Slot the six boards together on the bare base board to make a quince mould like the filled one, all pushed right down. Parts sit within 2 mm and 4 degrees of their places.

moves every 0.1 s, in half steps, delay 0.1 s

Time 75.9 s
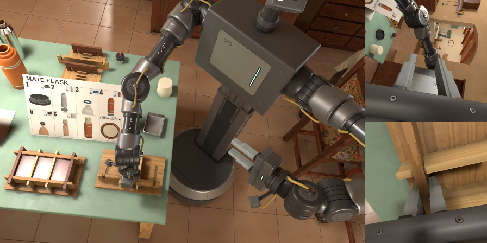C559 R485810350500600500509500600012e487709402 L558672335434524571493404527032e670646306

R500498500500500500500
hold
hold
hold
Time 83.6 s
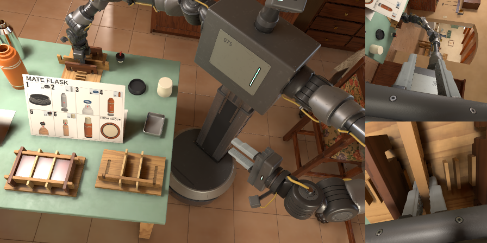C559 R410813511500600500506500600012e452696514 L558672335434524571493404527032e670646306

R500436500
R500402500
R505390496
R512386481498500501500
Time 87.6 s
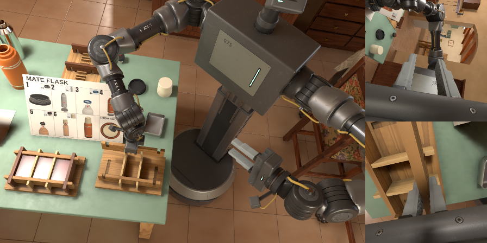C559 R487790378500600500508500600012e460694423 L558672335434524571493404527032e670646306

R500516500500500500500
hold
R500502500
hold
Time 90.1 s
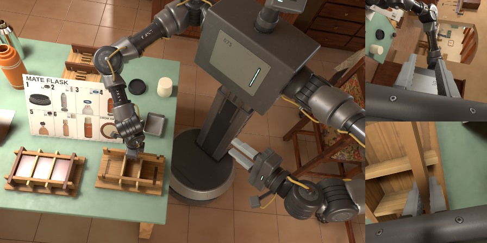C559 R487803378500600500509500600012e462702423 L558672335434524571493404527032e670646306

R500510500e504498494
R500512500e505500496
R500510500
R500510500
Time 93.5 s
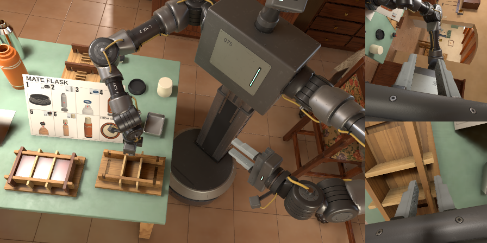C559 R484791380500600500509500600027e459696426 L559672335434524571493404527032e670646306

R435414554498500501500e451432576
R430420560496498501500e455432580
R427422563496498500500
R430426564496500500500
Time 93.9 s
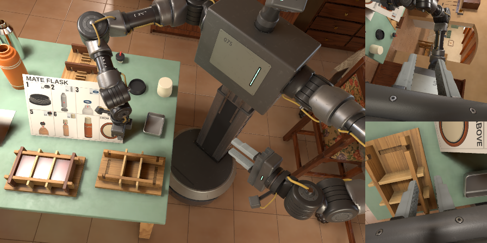C559 R472775390499600497508503600027e449682440 L558672335434524571493404527032e670645306

R428426565496500500500
R427432567496500500500
R426436570494500500500
R426440572493500498500e492452607
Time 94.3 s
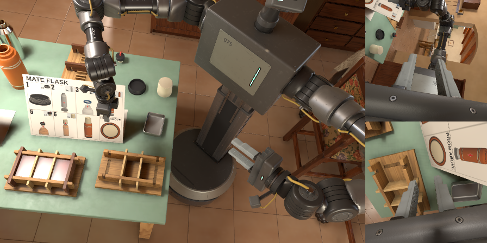C559 R458761403499600494508506599027e443673460 L558672335434524571493404527032e670646306

R426446578493500498500e499452609
R427450580493498498500e505464611
R427458586494498500500e509488612
R426466589494500500500e515496603
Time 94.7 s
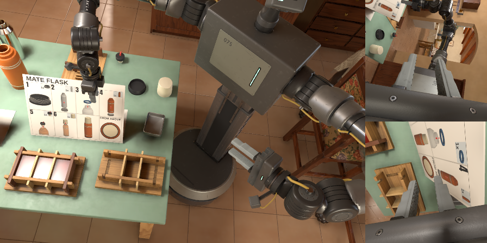C559 R442749420500599488507512599027e443664487 L558672335434524571493404527032e670645306

R428478595495500498500e518504602
R431488598495500498500e522510594
R435500601496500500500e524516589
R439512601496500501500e525520580
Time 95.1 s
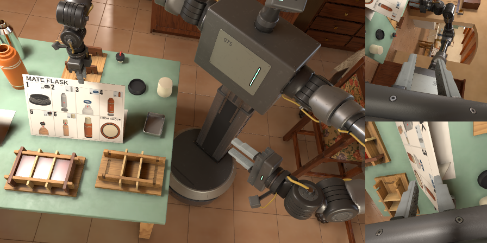C559 R430746437502599485507515599027e446665501 L558672335434524571493404527032e670646306

R442522602e526520569
R446532603
R450542601
R456550601502500499500
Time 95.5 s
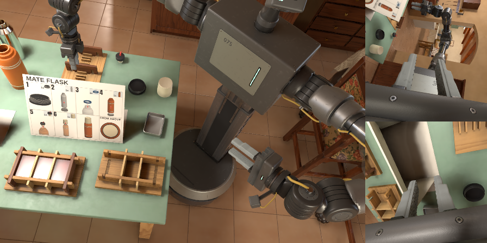C559 R419751456501599483507517598027e451669515 L558672335434524571493404527032e670646306

R460558600504500500500
R464562599509498501500
R464568600513500501500
R467570595516500503500
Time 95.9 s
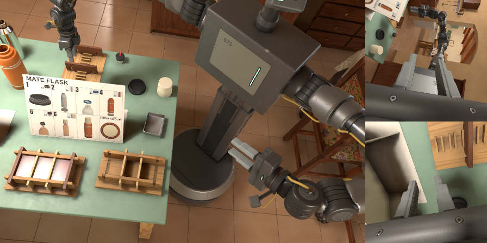C559 R411762476502599486506513599027e454674522 L558672335434524571493404527032e670646306

R469574595518500504500
R471574589517500505500
R475568577512500504500
R482558562509500501500
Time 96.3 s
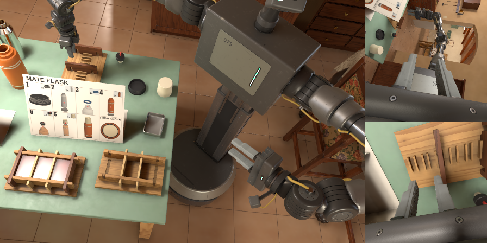C559 R405777494500600497506503600027e453677520 L558672335434524571493404527032e670646306

R487544541
R493532526
R497522516501500502500
R498512507
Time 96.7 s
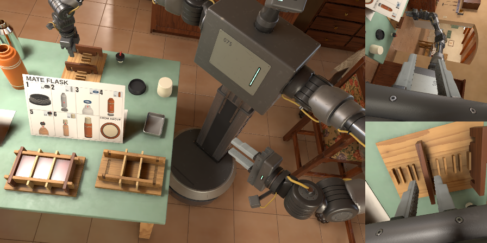C559 R402785502501600500506500600027e452681517 L558672335434524571493404527032e670646306

R499504503
hold
R500500500
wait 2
R515516494
R532540488
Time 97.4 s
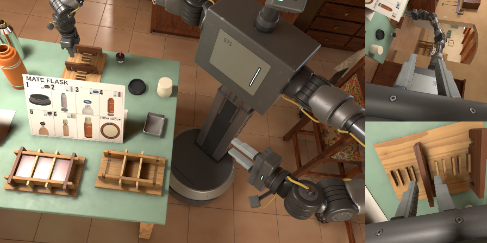C559 R402786502500600500506500600027e452682517 L558672335434524571493404527032e670646306

R539570486
R532590488
R521592492
R508578497
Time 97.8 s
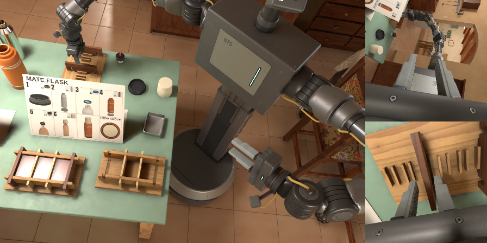C559 R408798500500600500506500600027e451686516 L559672335434524571493404527032e670646306

R500556500
R501536502
R501520502
hold
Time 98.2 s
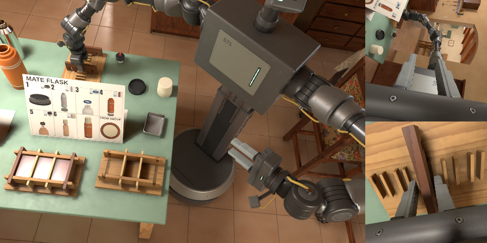C559 R409810500500600500506500600027e450693510 L558672335434524571493404527032e670646306

hold
R499498498500500500473
hold
R500500500
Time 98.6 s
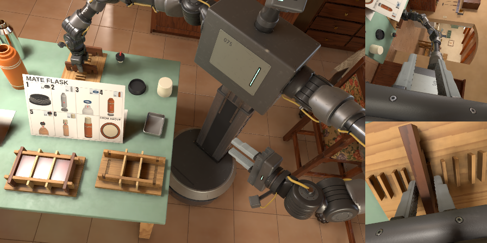C559 R409811500500600500506500600027e450694510 L558672335434524571493404527032e670646306

hold
hold
hold
R500470500
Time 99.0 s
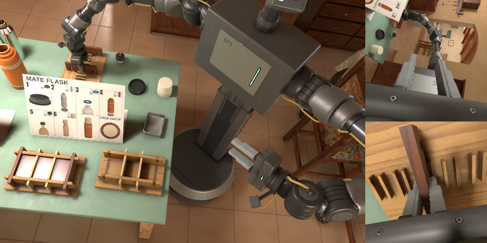C559 R409811500500600500506500600012e450694510 L558672335434524571493404527032e670646306

R500436500
R500400500
R509390497
R531394486499500498500
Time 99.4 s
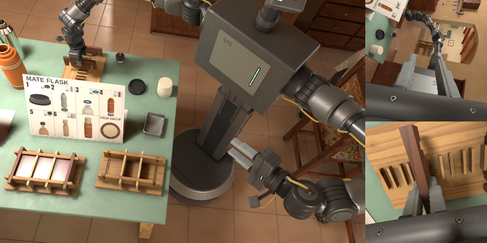C559 R409798500500600500506500600012e451687516 L558672335434524571493404527032e670646306

R557412475500500496500
R580428462498500490500
R595440452498500484500
R606448446498500477500
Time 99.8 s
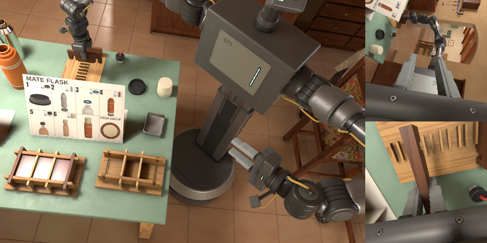C559 R421782495503600499506500600012e457680527 L558672335434524571493404527032e670646306

R611454442499502475500
R608458441500510477500
R606460440503518480500
R605460438506524483500
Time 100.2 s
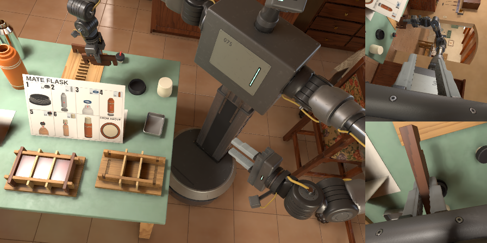C559 R444772482518598499512499599012e459678530 L558672335434524571493404527032e670646306

R606462434507528485500
R602462430510530488500e477492466
R598462426510532488500e469488452 Le498496501
R596462420513534489500
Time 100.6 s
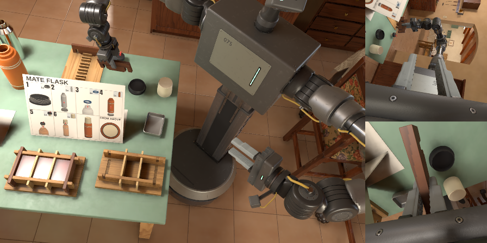C559 R461765471524597500528493596012e457677527 L558671335434524571493404527032e670646306

R593464417514536491500
R590468414516536492500
R586470409517536494500
R580476405518538496500e457484371
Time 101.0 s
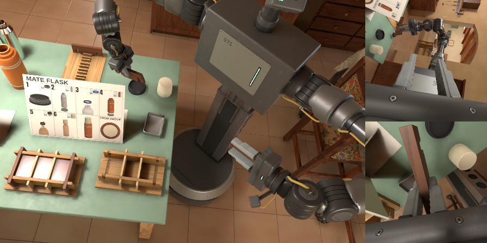C559 R478759456529596503549483586012e449675513 L558672335434524571493404527032e670645306

R578480399516540498500
R571486397517538500500
R567492392517540500500
R561500388516540503500
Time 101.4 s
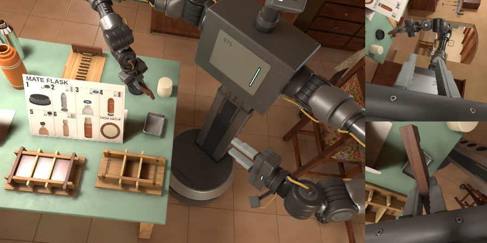C559 R492755436530595506568474568012e442673487 L558672335434524571493404527032e670645306

R555508388515540505500
R548518387514538508500e518506351
R543524386512538509500
R537532386509538512500
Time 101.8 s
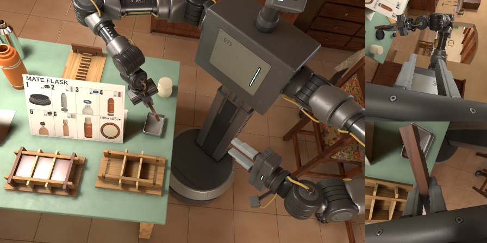C559 R503758412528596508586471542012e445674450 L558672335434524571493404527032e670645306

R534540390507538514500
R528544392504536518500
R524550391503534520500
R518554393498532524500
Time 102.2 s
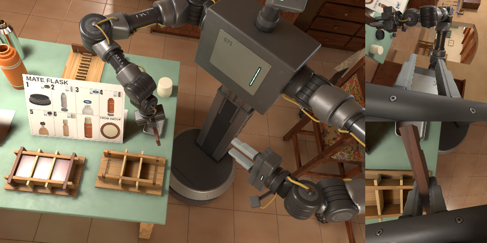C559 R508765393521597507595478521012e453678432 L558672335434524571493404527032e670645306

R517560396495532527500e574528400
R514566399493530526500e579530407
R512570404494526524500
R509572420495520517500
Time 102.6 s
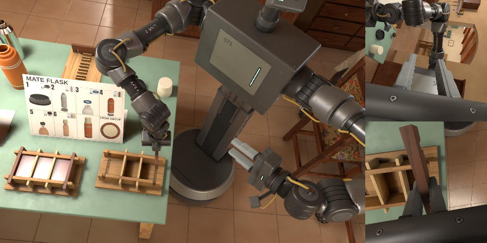C559 R512777373506600503600494501012e467684412 L558672335434524571493404527032e670645306

R506568440495514510500
R502558465495508504500
R498544484
R496530495
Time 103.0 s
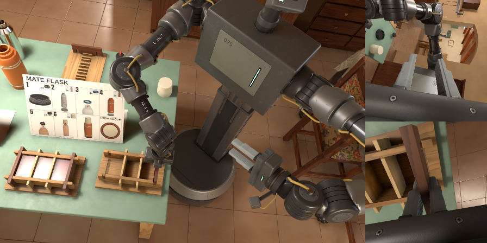C559 R514791362500600500600500492012e479694403 L558672335434524571493404527032e670645306

R497518499500500500500
R498508501
hold
hold
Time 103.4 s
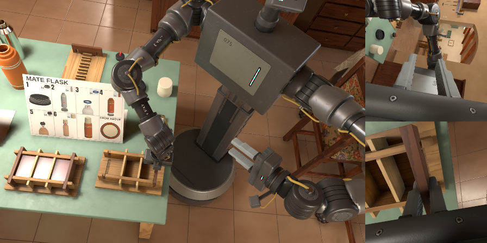C559 R513793361500600500600500492012e480696403 L558672335434524571493404527032e670645306

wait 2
R499502503
R499506503501500502500
R498510501
R500512500
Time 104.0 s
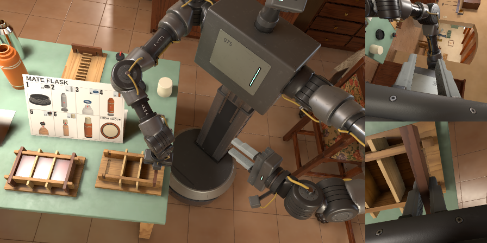C559 R513794362500600500600500492012e480696403 L558672335434524571493404527032e670645306

R500512500
R500512500
R500510500
R501512502
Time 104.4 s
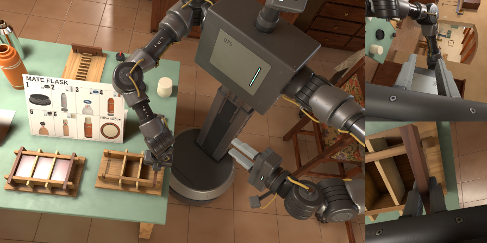C559 R513796362499600500600501492012e480698403 L558672335434524571493404527032e670645306

R501512502
R500512500
R500510500
R500510500
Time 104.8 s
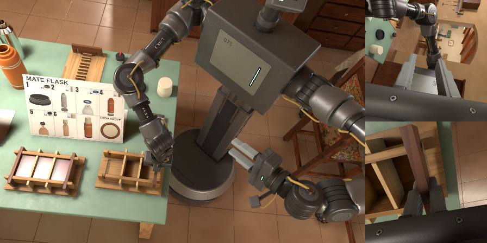C559 R513798362499600500600501492012e481699403 L558672335434524571493404527032e670645306

R500510500
R500510500
R499512503
R499512503
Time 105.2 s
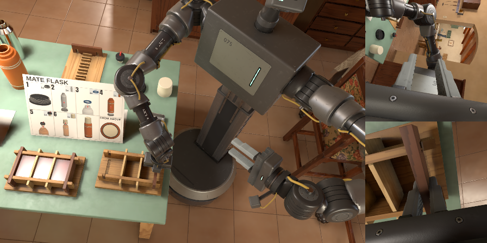C559 R513800361499600500600501492012e482701403 L558672335434524571493404527032e670645306

R500512500
R500512500
R500512500
R498512501
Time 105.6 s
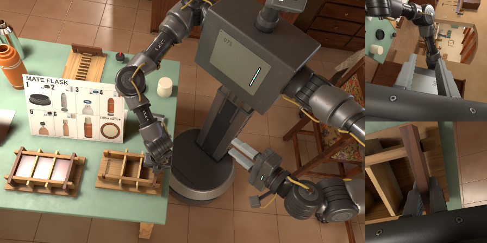C559 R513803362500600500600500492012e482703403 L558672335434524571493404527032e670645306

R498510501
R498510501
R498512501
R498512501
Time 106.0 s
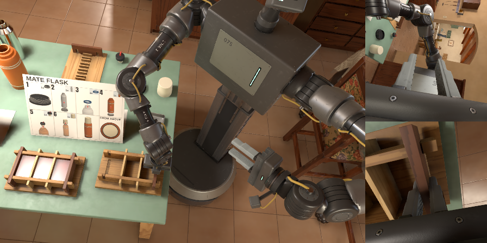C559 R513805362500600500600501492012e483704403 L558672335434524571493404527032e670645306

R498512501e504502499
R498510501e502500499
R500510500
hold
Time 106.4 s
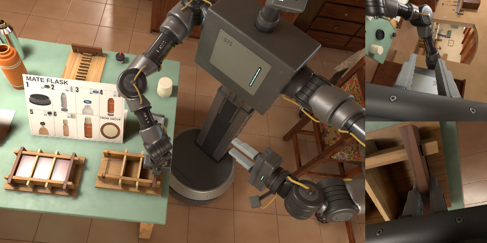C559 R513808362500600500600500492012e484705403 L559672335434524571493404527032e670645306

R503504501
R505504502
hold
R504506505
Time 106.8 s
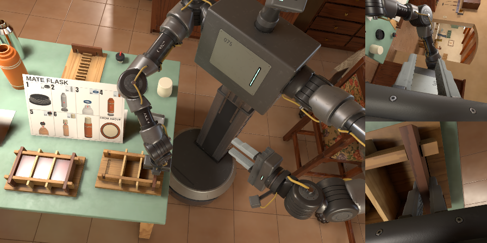C559 R513808362499600500600501492012e484706403 L558672335434524571493404527032e670645306

R501506504
R500506500
R499506496
R499506496
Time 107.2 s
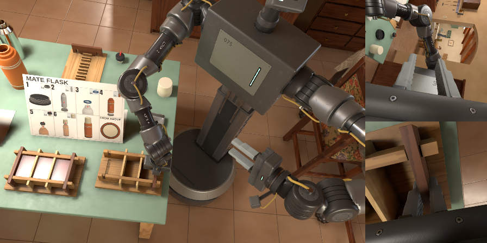C559 R513809362500600500600500492012e484706403 L559672335434524571493404527032e670645306

R497504499
R498506501
R499510503
R498510501
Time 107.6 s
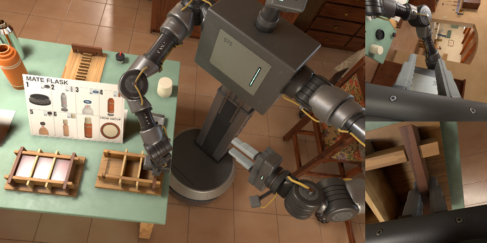C559 R513810362500600500600500492012e485707403 L559672335434524571493404527032e670645306

hold
R498506501
R498502501
hold
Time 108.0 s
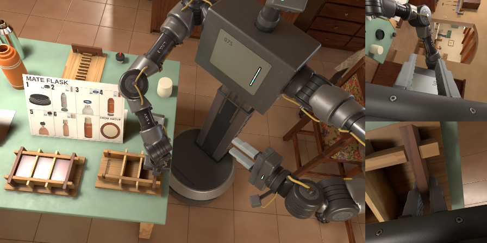C559 R513810362500600500600500492012e485707403 L559672335434524571493404527032e670645306

hold
hold
R500500500500500500500
hold
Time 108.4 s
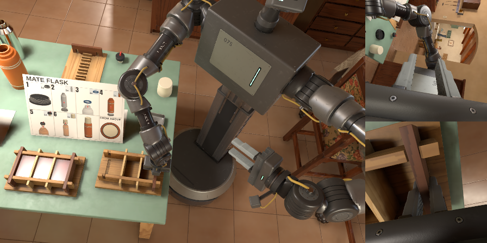C559 R513810362500600500600500492012e484707403 L559672335434524571493404527032e670645306

hold
hold
hold
hold
hold
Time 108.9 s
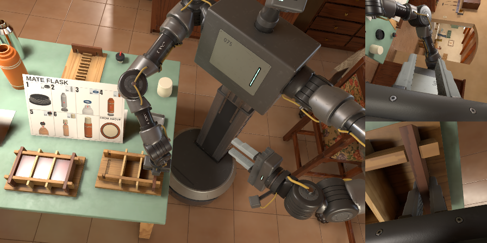C559 R513810362500600500600500492012e484707403 L558672335434524571493404527032e670645306

hold
R500500500500500500516
hold
hold
hold
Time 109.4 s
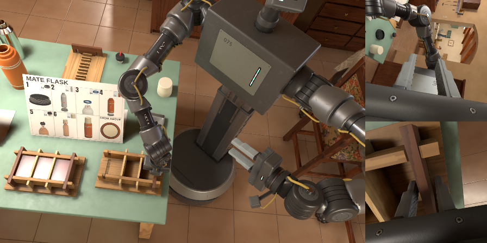C559 R513810361500600500600500492028e484707403 L558672335434524571493404527032e670645306

hold
R501482502
R499454503
R497424510
R496408523500498500500
